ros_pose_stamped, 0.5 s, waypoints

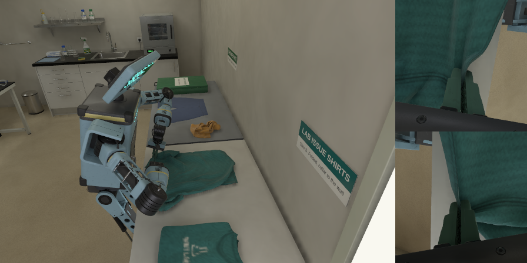R 158 -201 49, -28 -1 -96, 90 35 -27, 3. L 162 197 48, -28 -1 -96, -95 17 27, 3. Base. Camera 363 -1228 1042, 6 86 -50, 100 -9 -3
right_pose: {position: {x: 0.1581, y: -0.2015, z: 0.0486}, orientation: {x: -0.562, y: -0.815, z: 0.083, w: 0.116}}
right_gripper: {position: 0.0028}
left_pose: {position: {x: 0.1620, y: 0.1971, z: 0.0475}, orientation: {x: 0.638, y: -0.758, z: -0.086, w: 0.110}}
left_gripper: {position: 0.0035}
base: {forward: 0.0000, left: 0.0000, turn_left: 0.000}

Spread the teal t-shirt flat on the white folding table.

right_pose: {position: {x: 0.1135, y: -0.2015, z: 0.0171}, orientation: {x: -0.561, y: -0.814, z: 0.091, w: 0.121}}
right_gripper: {position: 0.0041}
left_pose: {position: {x: 0.1184, y: 0.1993, z: 0.0159}, orientation: {x: 0.638, y: -0.756, z: -0.095, w: 0.115}}
left_gripper: {position: 0.0031}
base: {forward: 0.0008, left: 0.0002, turn_left: 0.000}
